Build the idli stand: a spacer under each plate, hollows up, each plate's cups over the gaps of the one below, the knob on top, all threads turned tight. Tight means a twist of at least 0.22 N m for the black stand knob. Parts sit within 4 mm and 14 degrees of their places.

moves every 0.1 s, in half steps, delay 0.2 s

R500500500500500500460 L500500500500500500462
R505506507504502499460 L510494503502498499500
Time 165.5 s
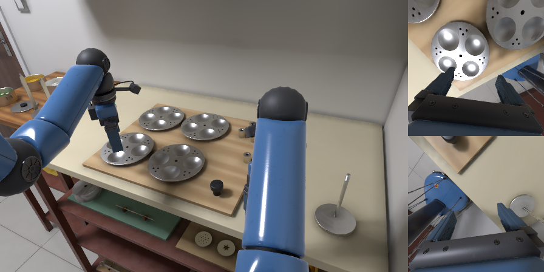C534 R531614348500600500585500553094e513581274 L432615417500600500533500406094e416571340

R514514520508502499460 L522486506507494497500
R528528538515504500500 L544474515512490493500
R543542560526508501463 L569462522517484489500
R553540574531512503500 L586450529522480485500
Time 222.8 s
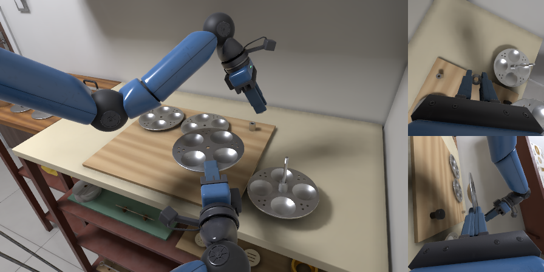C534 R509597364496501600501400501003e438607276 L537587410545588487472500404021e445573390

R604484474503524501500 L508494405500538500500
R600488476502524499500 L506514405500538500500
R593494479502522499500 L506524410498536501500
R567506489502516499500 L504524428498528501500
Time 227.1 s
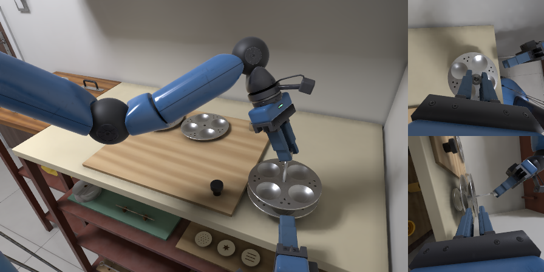C534 R538618343519500598500400500017e447607280 L545602372535588469434500425021e449573376

L500560500
L500558500
L500542500
L498526501500500500516
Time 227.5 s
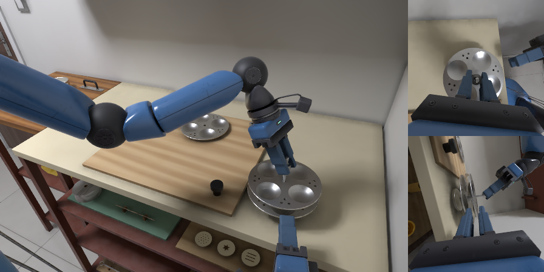C534 R538618343519500598500400500017e447607280 L545613372535588469434500425021e447576375

L498510501
hold
hold
L500500500
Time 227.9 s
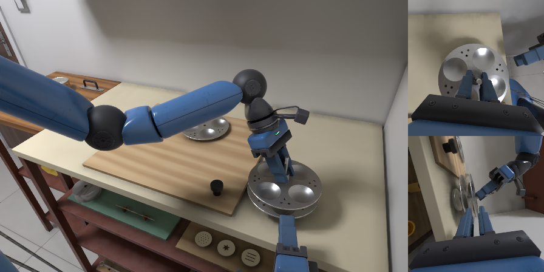C534 R538618343519500598500400500017e447607280 L545616372535588469434500425029e446577375

hold
hold
L499498498
hold
hold
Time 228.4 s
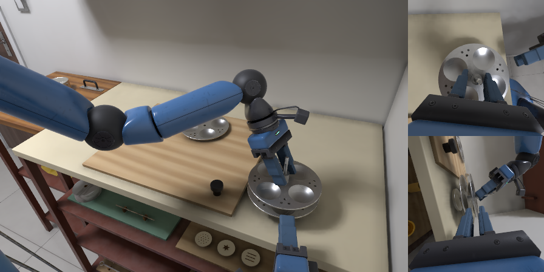C534 R538618343519500598500400500017e447607280 L545616372535588469434500425037e446577375

hold
L490490508
L479478517
L459462520
L437456516
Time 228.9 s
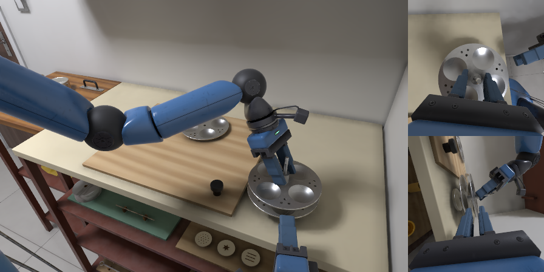C534 R538618343519500598500400500017e447607280 L543615373535588469434500425037e445578376

L428468487
L430488459
L446498455
L465500466
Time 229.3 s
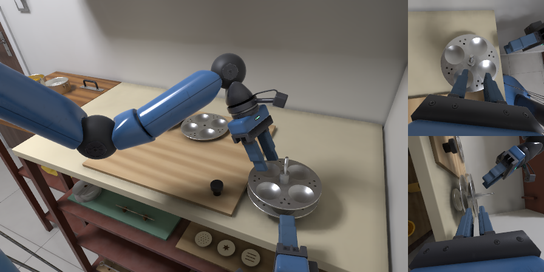C534 R538618343519500598500400500017e447607280 L530608373536588469434500425037e435587374

L483500483
hold
hold
hold
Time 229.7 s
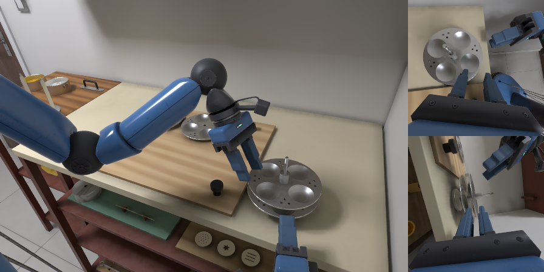C534 R538618343519500598500400500017e447607280 L523608367535588469434500425037e431590372

hold
B496495497
B489487493
B483481490
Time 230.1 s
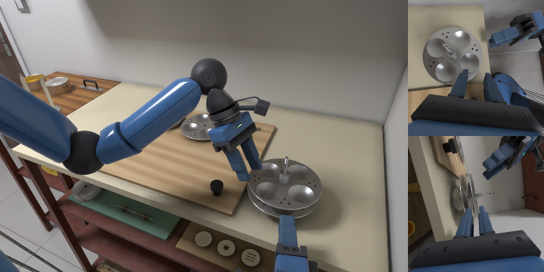C534 R538618343519500598500400500017e447607279 L523608367535588469434500425037e432590372

B482481489
B487486492
hold
hold
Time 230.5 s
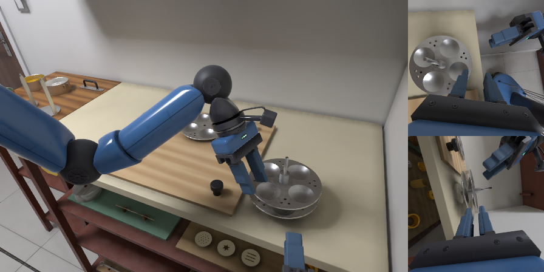C534 R538618326522499597500400499017e446607268 L525607350534588468431500427037e433590360

hold
hold
hold
hold
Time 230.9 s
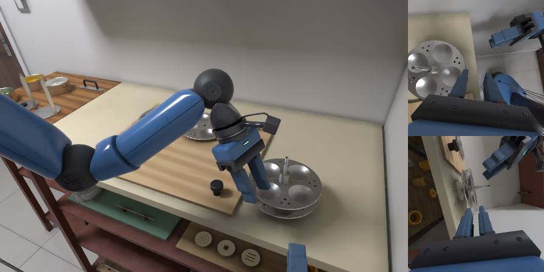C534 R538618329522500597500400500017e446607268 L525608354534588467431500427037e433590361

hold
L500500500
hold
hold
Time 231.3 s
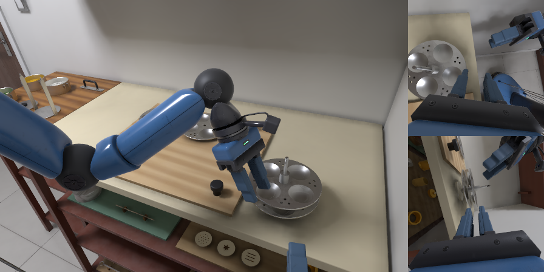C534 R538618327522499597500400499017e446607268 L525607351534588468431500427037e433590360

R488500509500498500539 L496502517500500500525
R472500517498496501500 L491506532
R453500533496494501500 L485512560
R435502547497492503500 L478518586501502502500
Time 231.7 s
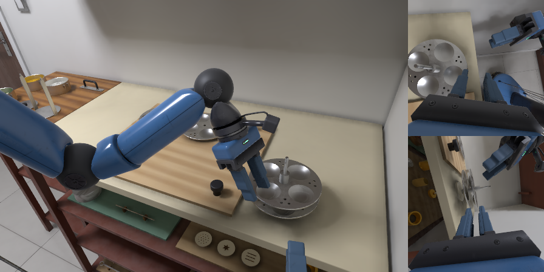C534 R537618329521500598500400500017e444607268 L524608355534588468431500427037e432590362

R424504558497490503500 L475522600
R419504562496488501500 L474524605
R416504561496488501500 L474522605
R416504559494488502500 L475522602503502501500
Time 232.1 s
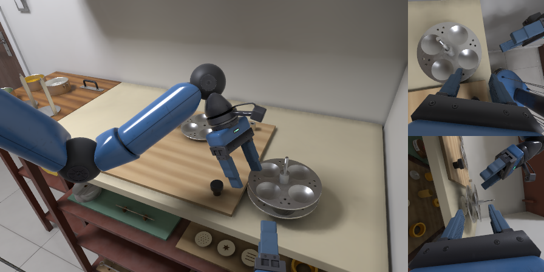C534 R520619342514504599502400503056e435607265 L519613377533588467431499428062e430591370

R415504557494488502500 L475522602
R414502555494488502500 L476522604
R412502554494488502500 L474522605
R408504551496488501500 L474522605503502501500
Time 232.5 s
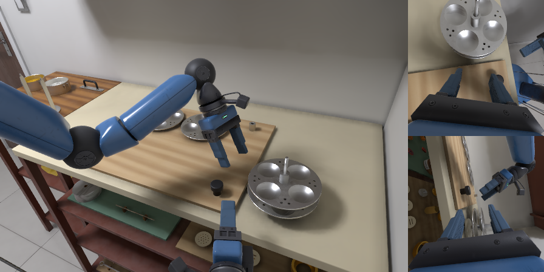C534 R502620355505508600504400508056e430605258 L514618400532589468430500429062e429588380

R408504549496488501500 L474522605
R409504546494488502500 L472520603
R408504545494488502500 L464518600501500502500
R407504543494488502500 L456514597
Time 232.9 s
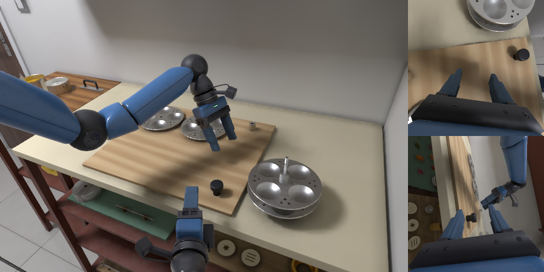C534 R482621367496512599504401512056e431604250 L509623423532589468429500429062e429582392

R413504541494488502500 L444508593503502501500
R420502538496490501500 L433504586
R440502528498492501500 L423500577503502501500
R462500517498494501500 L416496570503502503500
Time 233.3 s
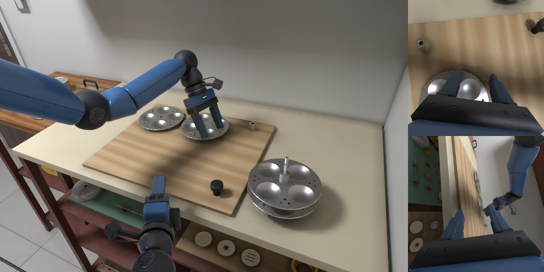C534 R463622376488515598504401516056e437604246 L497625444531590468428500430062e426577403

R481500507 L410492561503502503500
L408488555
R500500500 L408488551501502502500
L415488546
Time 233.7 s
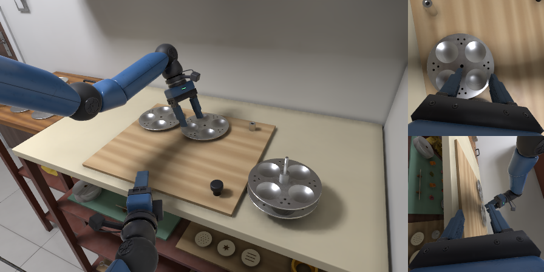C534 R458622379486516598504402517056e440605246 L480624457529591469427500431062e417577410

L437492536503502501500
L459496522
L480498510
L494498502501500502500
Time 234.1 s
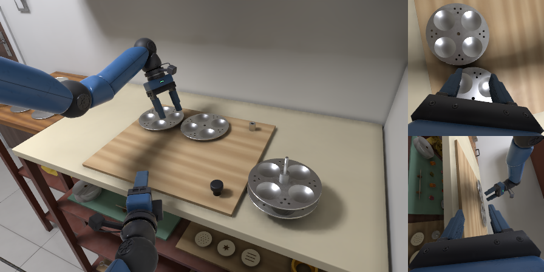C534 R458622379485516598504402517056e440605246 L464622467528591470427501432062e411577413

hold
hold
hold
hold
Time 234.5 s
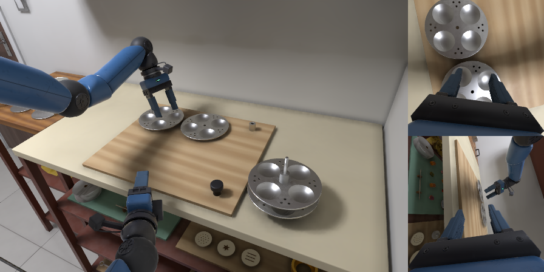C534 R458622379485516598504402517056e440605246 L463622467528591470426500432062e411576414

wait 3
R500500496 L501498497
hold
R499500498
hold
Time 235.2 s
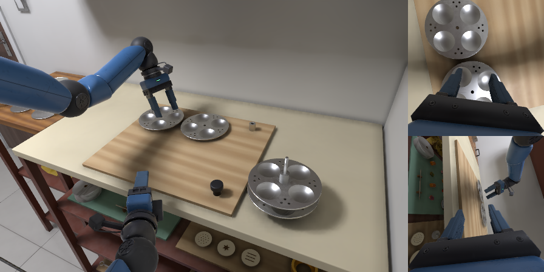C534 R458622378485516598504402517056e439604246 L463622467528591470426500432062e411577413

hold
L500510500
L500522500
L499534498
L499540498
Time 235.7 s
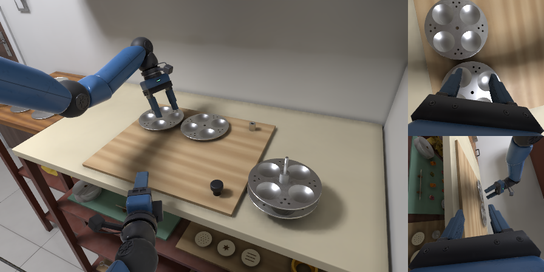C534 R458622378485516598504402517056e439604246 L463624467528591470427500432062e411577413

L499536498
L500524500
L500512500
hold
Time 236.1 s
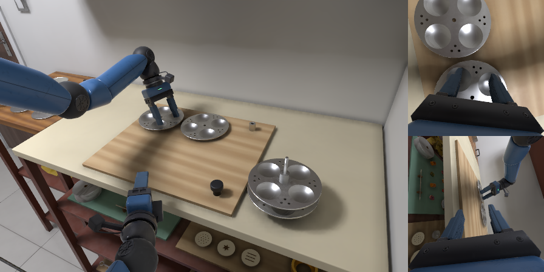C534 R458622378485516598504402517056e439604246 L463631467528591470426500432062e411577413

hold
hold
R494504496 L495504487498496501500
R485508489 L489504472498492501500
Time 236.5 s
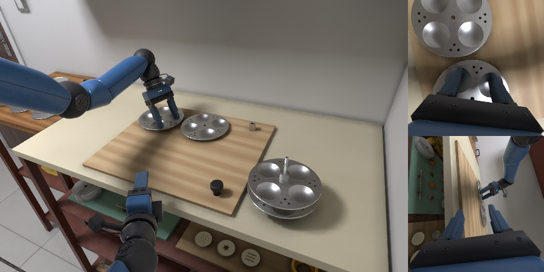C534 R458622378486516598504402517056e439604246 L463632466528591470427500432062e411577413

R474510478 L487504460500490500500
R468512472 L484504453500488500500
R472512477 L483504451500488500500
R481508484 L482504453500488500500
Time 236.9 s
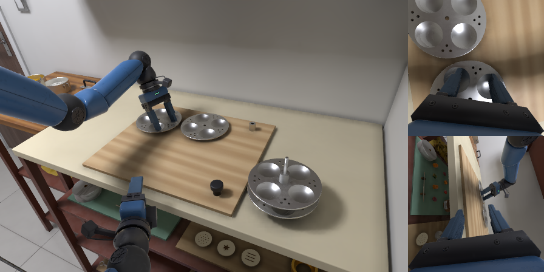C534 R453624374486516598504402517056e440603241 L460632459530591472432500427062e407586405

R491504493 L483504455500488500500
L483504455500486500500
L484504453500486500500
L486504452501488502500
